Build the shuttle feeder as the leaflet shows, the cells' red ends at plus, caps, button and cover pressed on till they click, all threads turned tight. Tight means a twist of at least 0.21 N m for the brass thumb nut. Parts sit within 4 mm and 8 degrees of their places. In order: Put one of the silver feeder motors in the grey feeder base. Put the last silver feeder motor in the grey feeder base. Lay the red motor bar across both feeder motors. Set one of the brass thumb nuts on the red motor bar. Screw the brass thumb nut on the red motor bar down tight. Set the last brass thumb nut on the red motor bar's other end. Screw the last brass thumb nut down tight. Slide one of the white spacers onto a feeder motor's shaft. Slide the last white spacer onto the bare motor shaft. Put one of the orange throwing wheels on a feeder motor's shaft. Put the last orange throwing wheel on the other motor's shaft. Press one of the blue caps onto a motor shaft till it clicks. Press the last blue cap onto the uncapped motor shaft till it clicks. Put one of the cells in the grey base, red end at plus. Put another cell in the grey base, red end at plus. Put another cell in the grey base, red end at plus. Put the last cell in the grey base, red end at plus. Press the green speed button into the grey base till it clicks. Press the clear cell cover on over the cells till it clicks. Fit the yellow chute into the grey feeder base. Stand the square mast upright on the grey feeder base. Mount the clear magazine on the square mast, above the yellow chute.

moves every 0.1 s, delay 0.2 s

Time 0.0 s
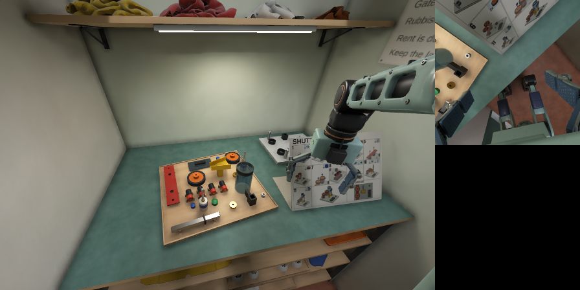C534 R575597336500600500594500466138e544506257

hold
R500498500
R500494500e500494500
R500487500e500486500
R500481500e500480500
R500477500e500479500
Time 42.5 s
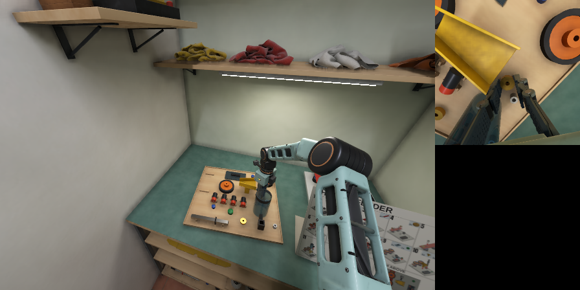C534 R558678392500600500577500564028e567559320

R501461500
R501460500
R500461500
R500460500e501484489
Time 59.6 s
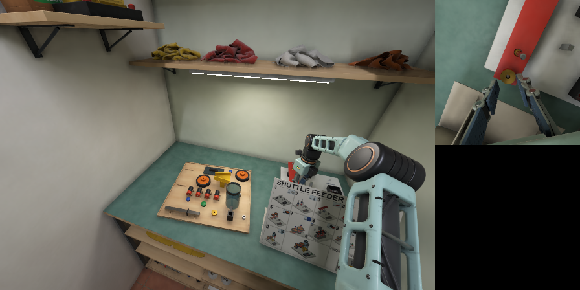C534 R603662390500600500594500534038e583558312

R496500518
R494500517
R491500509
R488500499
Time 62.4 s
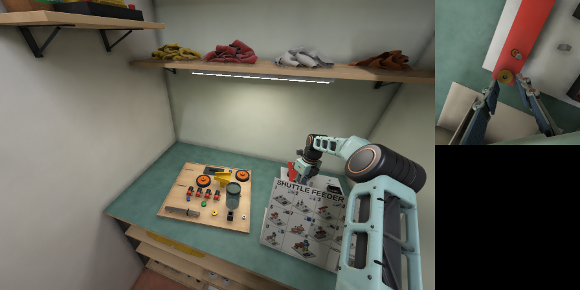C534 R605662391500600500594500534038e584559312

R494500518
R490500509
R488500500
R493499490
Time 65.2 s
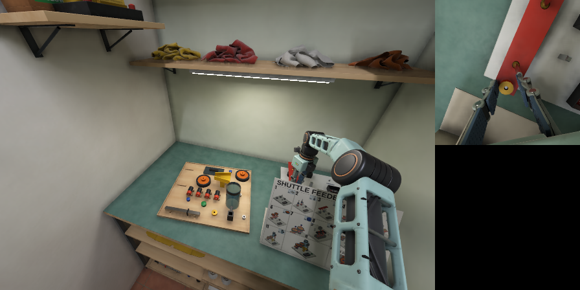C534 R603662397499600499594501534039e581566317

R501500485
R505500481e510485487
R505500482e510489488
R509500491
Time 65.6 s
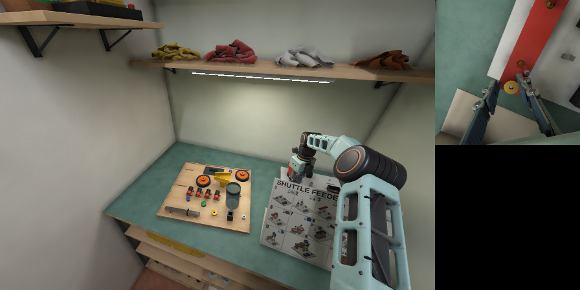C534 R601663394501600500594499534039e581561314

R512500501
R508501510
R499501515
R496500519
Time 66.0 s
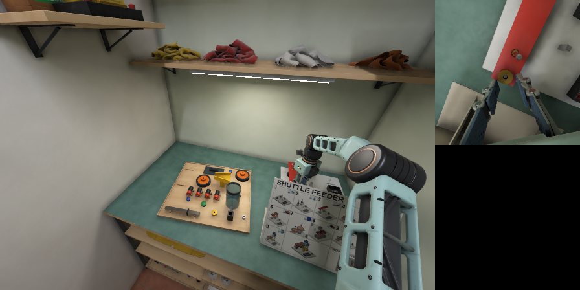C534 R605662391500600500594500534038e585559312

R495500518
R491500509
R487500498
R493499489
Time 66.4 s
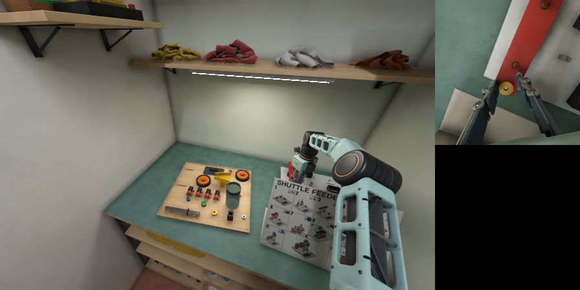C534 R603663397499600499594501534039e582567317

R502499485
R504500481
R505500483
R509500491
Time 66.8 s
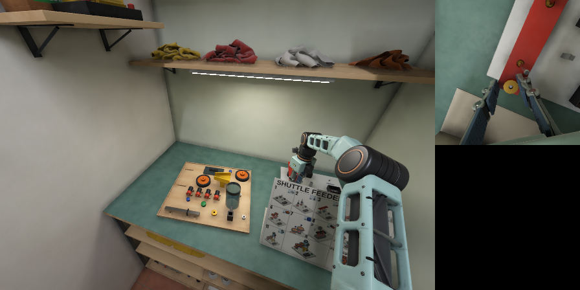C534 R601663394501600500594499534039e582561314

R512500500
R510501503
hold
hold
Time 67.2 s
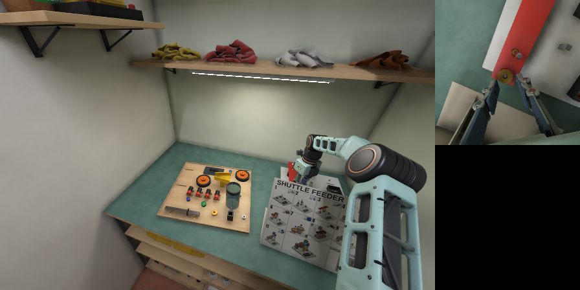C534 R605662391500600500594500534038e584559312

R499500508
R496500516
R495500520
R494500518
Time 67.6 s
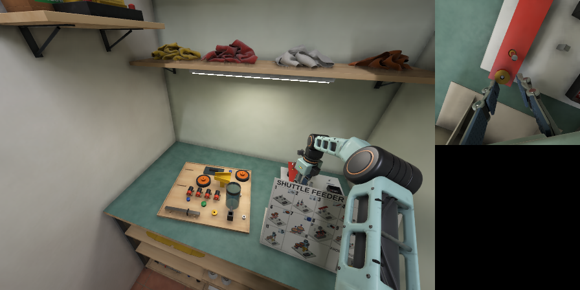C534 R605663392499600499594501534039e584561313

R491500510
R488500500
R492499490
R501499485
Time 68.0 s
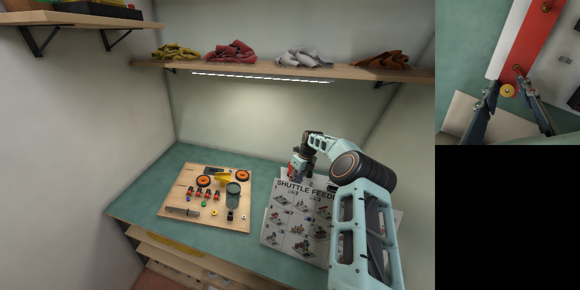C534 R602663398499600499594501534038e581567317

R504500481
R505500482
R508500491
R512500502
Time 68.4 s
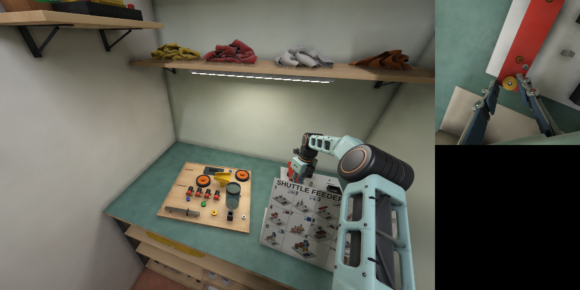C534 R602663392501600500594499534039e582559313

R508500510
R499500515
R495500519
R494500518
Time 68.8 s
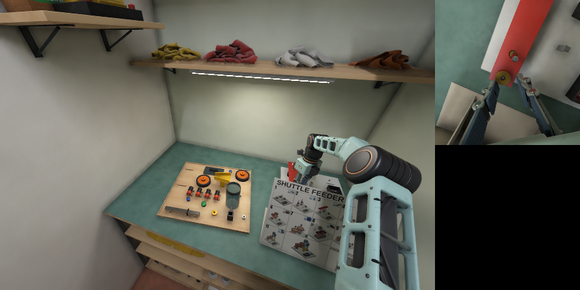C534 R605663392499600499594501534039e584561313

R491500509
R487500499
R492500490
R501500485
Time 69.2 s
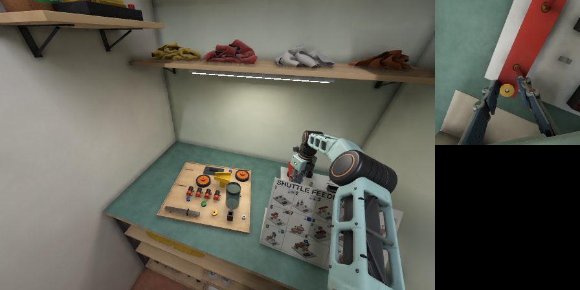C534 R602663398500600499594501534038e581566317

R504500481
R504500482
R505500491
R504500501
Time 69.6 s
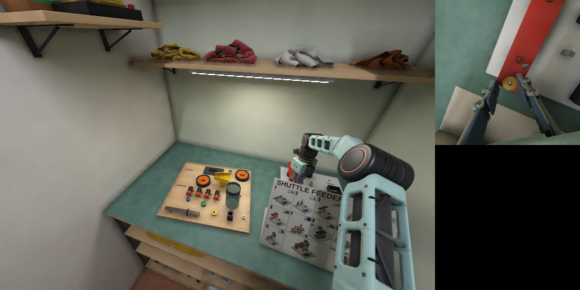C534 R601663393501600500594499534039e582559313

R502500509
R498501511
R497500507
R499500503500500500462
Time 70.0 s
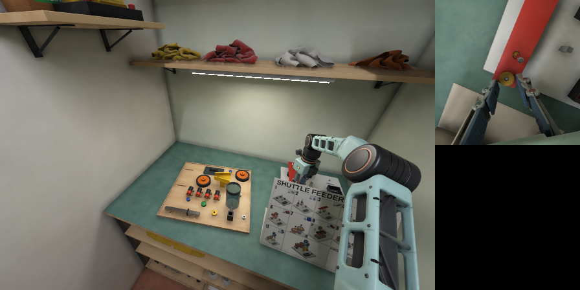C534 R603663392500600500594500534038e583560313

R500500500
hold
hold
hold
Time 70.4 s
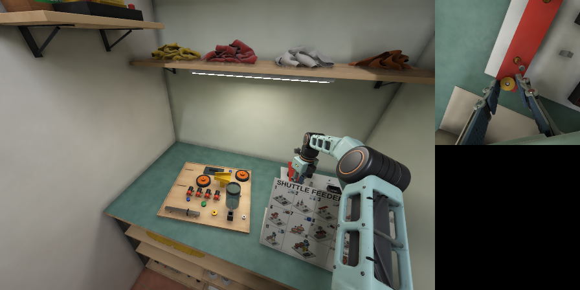C534 R602663394500600500594500534032e582562315

hold
R500500500500501500500
R500500500500506500500
R500500500500513500500
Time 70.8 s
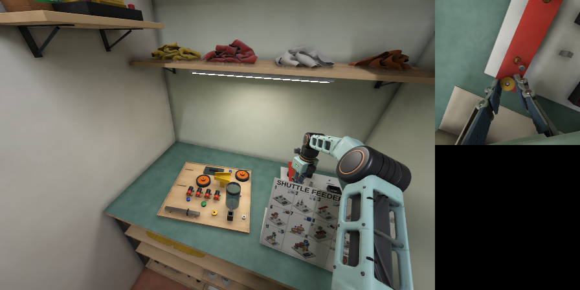C534 R603663394500600500594500534029e582562314

R500500500500521500500
R500500500500525500500e499499501
R500500500500522500500
R500500500500515500500
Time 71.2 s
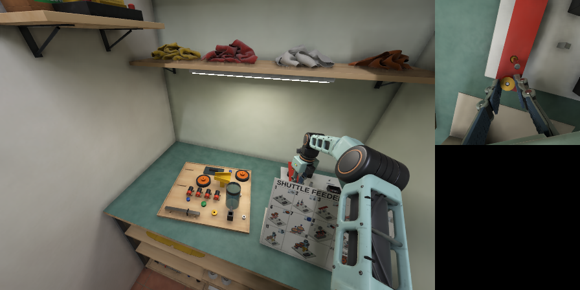C534 R603663394500600500599500515029e581561315

R500500500500508500500
hold
hold
R500500500500505500500
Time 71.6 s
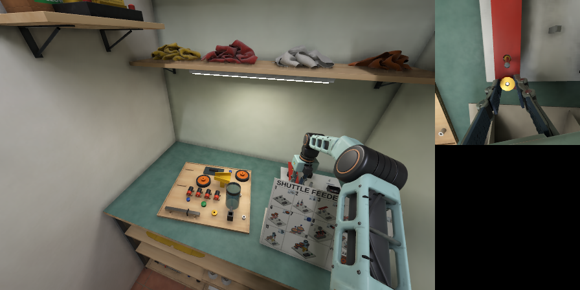C534 R603663394500600500600500491029e581561315

R500500500500511500500
R500500500500517500500
R500500500500520500500
R499500500500517500500
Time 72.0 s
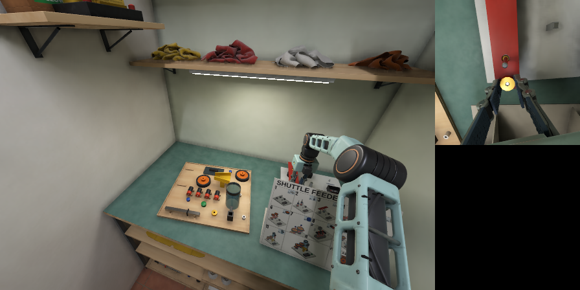C534 R603663394500600500599500486029e580561315

R499500500500512500500
R500500500500506500500
hold
hold
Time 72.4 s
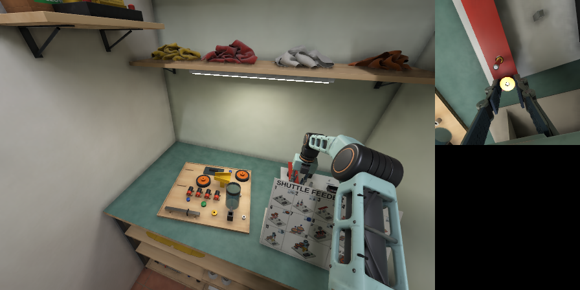C534 R603663394500600500591500459029e579561316

R500500500500505500500
R500500500500511500500
R499500500500517500500
R499500500500521500500
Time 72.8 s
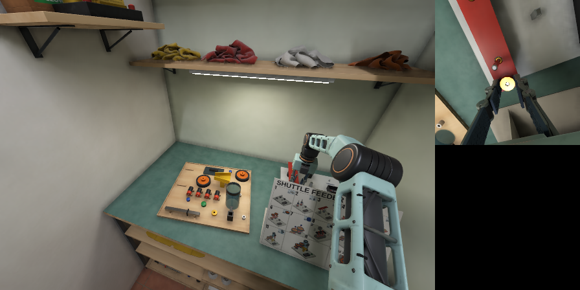C534 R603663394500600500589500455029e579561316

R499500500500518500500
R500500500500512500500
R500500500500506500500
hold
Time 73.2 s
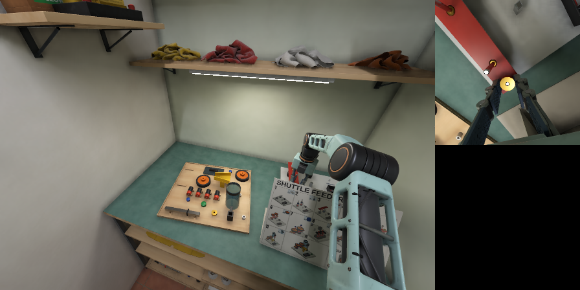C534 R603663394500600500574500433029e577560317

hold
R499500500500508500500
R499500500500515500500
R499500500500517500500
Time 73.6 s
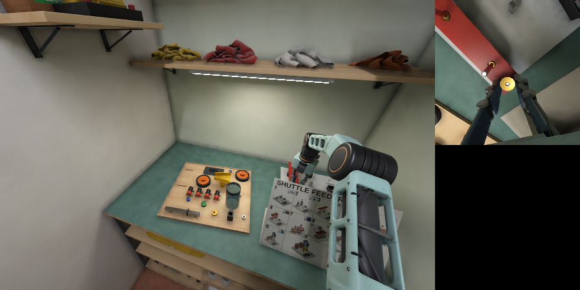C534 R603663394500600500570500429029e577560317

R499500500500515500500
R500500500500509500500
hold
hold
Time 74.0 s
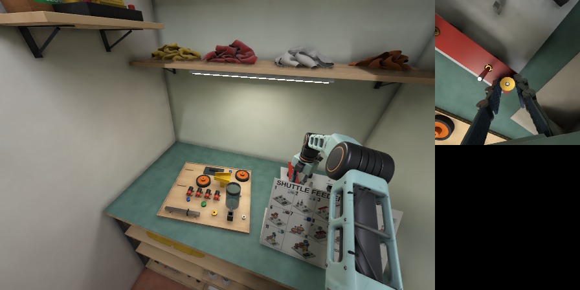C534 R603663394500600500554500416029e575560317

R499500500500500500510
R499500500500500500507
hold
R501499500
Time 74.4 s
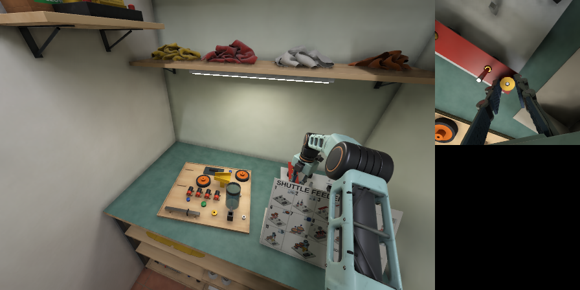C534 R602663394500600500550500413031e575560317

R501499500500498500500
R501500500500491500500
R500500500500482500500
R500500500500474500500
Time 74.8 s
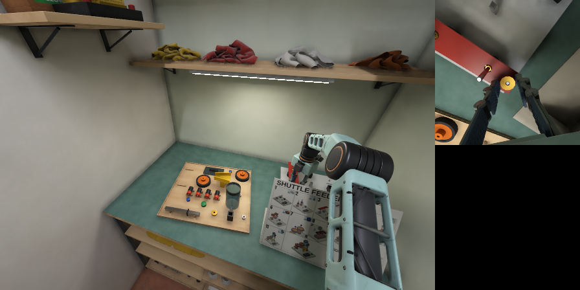C534 R602663394500600500550500413036e575560317

R500500500500467500500
R500501500500465500500
R501501500500465500500
R500500500500465500500
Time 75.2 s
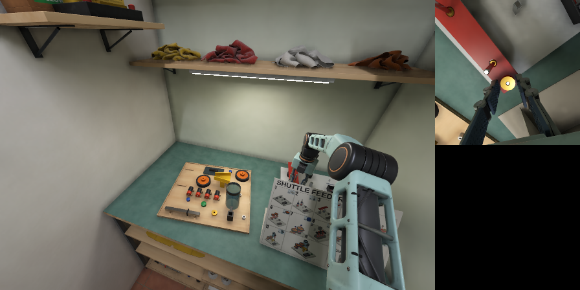C534 R602663394500600500579500438036e577560317

R500500500500465500500e509504497
R500500499500464500500
R500500500500464500500
R500499500500464500500
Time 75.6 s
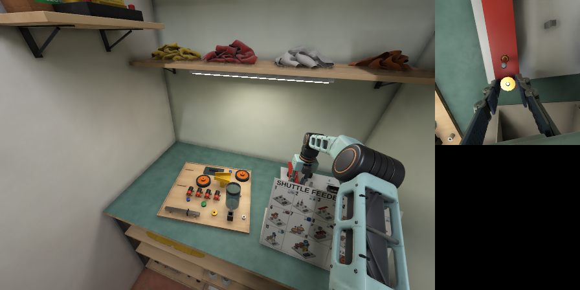C534 R603663394500600500599500487036e580561315

R500500500500466500500
R501500500500472500500
R500500500500480500500
R499500500500489500500
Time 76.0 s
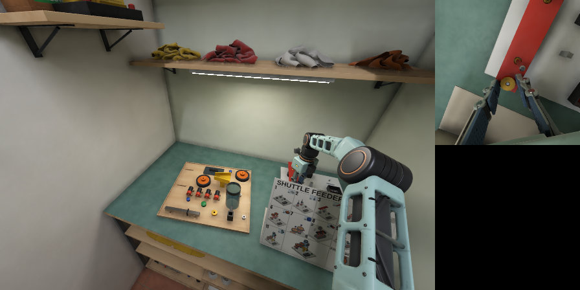C534 R603663394500600500592500540036e583562314

R500501500500496500464
hold
R500500500
hold
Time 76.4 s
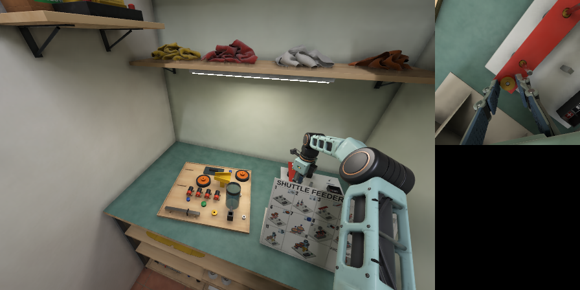C534 R603663394500600500582500558036e584562314

hold
hold
R500500500500502500500
R500500500500507500500
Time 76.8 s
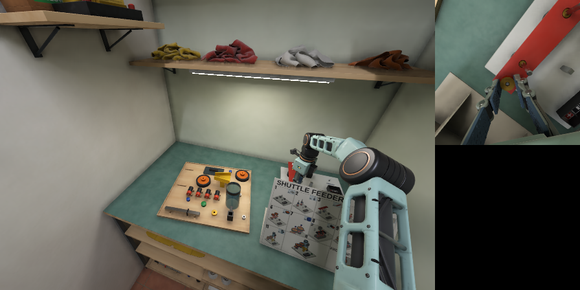C534 R603663394500600500582500558029e584562314

R500500500500513500500
R500500500500521500500
R500500500500525500500
R500500500500522500500
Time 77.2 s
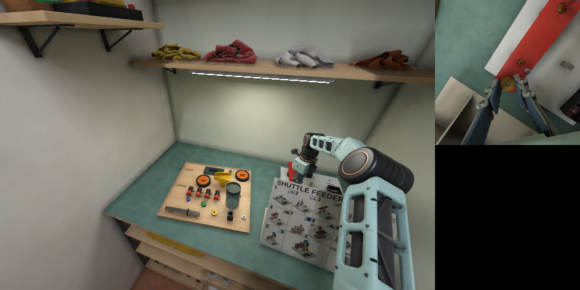C534 R603663394500600500587500549029e583562314

R500500500500515500500
R500500500500507500500
hold
hold
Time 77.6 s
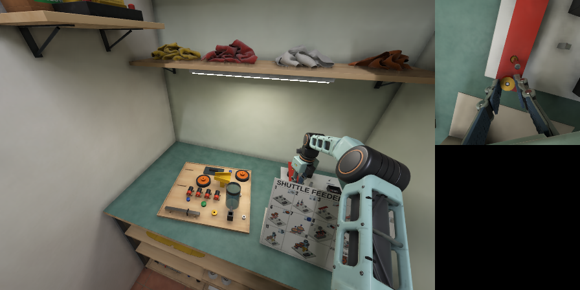C534 R603663394500600500598500519029e582561315

R500499500500505500500
R500499500500511500500
R500499500500517500500
R500499500500521500500
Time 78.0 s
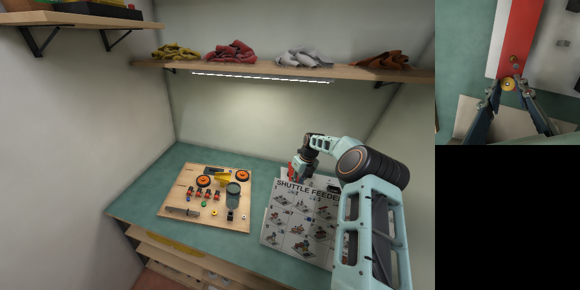C534 R603663394500600500599500515029e581561315

R500499500500518500500
R500499500500512500500
R500499500500506500500
hold
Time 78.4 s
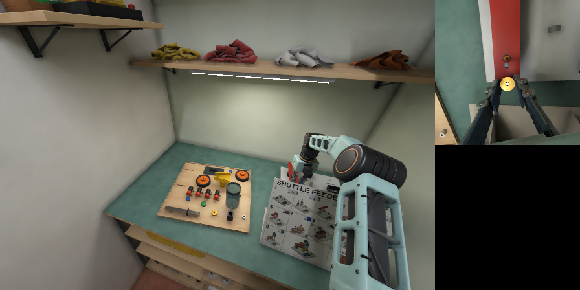C534 R603663394500600500599500488029e580561315

hold
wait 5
R500498500500505500500
R500498500500511500500
R500498500500517500500
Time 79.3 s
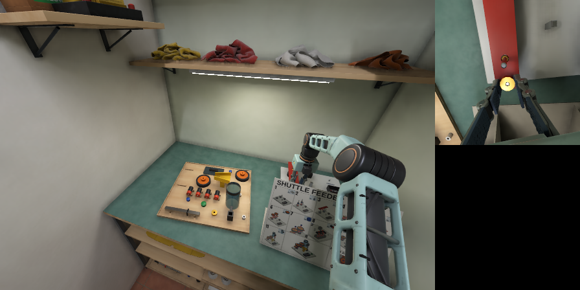C534 R603663394500600500598500483029e580561315

R500498500500521500500e500501502
R500498500500518500500
R500498500500513500500
R500498500500507500500
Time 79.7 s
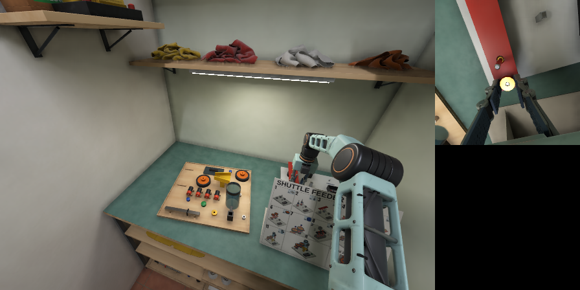C534 R603663394500600500592500461029e579560316

hold
hold
R499498500500506500500
R499498500500512500500
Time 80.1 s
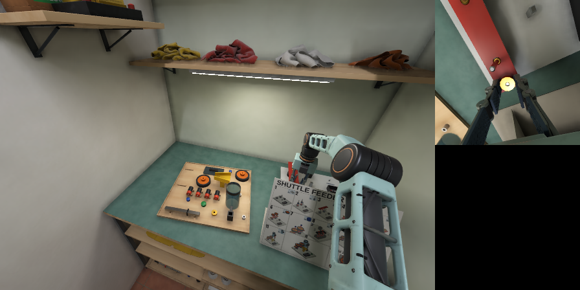C534 R603663394500600500587500450029e579561316

R499499500500517500500
R499499500500521500500
R499499500500518500500
R499499500500512500500
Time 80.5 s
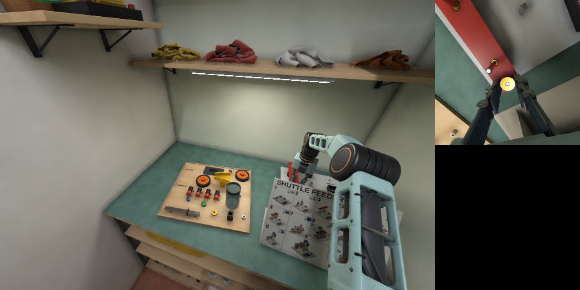C534 R603663394500600500578500438029e578560316

R499499500500506500500
hold
hold
R500499500500505500500
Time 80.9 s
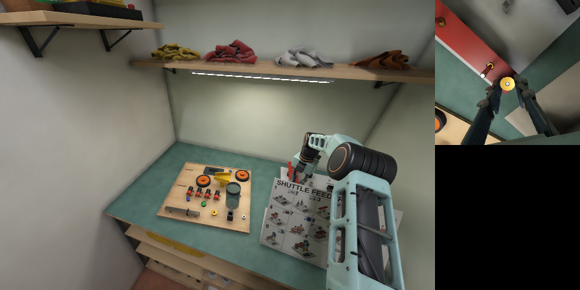C534 R603663394500600499564500423027e576560317

R500499500500510500500
R499499500500511500500
R499499500500510500500
R499499500500507500500
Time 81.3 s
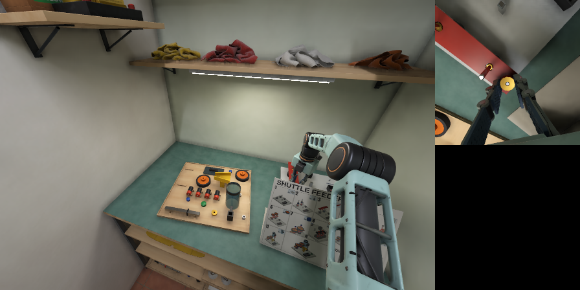C534 R603663394500600499558499419027e576560317

hold
hold
R500499500500501500510
hold
